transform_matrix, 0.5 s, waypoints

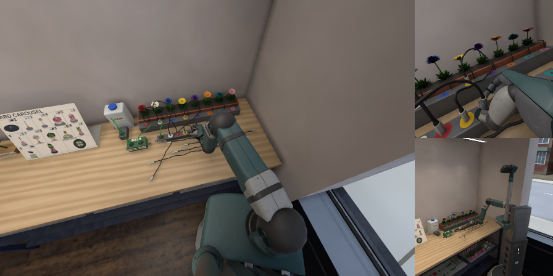R 595 404 51, 25 85 -47, 97 -25 6, 1, tips 18 35 105, 19 57 107, 6 45 63. Base. Head 10 57. Camera 8 185 894, 53 9 -84, 17 -99 0
matrix: 0.071 0.966 0.249 0.595 0.468 -0.253 0.847 0.404 0.881 0.057 -0.470 0.051; gripper: 0.001; thumb: 0.018 0.035 0.105; index: 0.019 0.057 0.107; middle: 0.006 0.045 0.063
base: 0.000 0.000 0.000
head: 0.172 0.998

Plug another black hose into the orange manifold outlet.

matrix: 0.075 0.966 0.246 0.592 0.469 -0.252 0.847 0.404 0.880 0.052 -0.472 0.035; gripper: 0.000; thumb: 0.020 0.051 0.097; index: 0.023 0.040 0.095; middle: 0.006 0.045 0.062
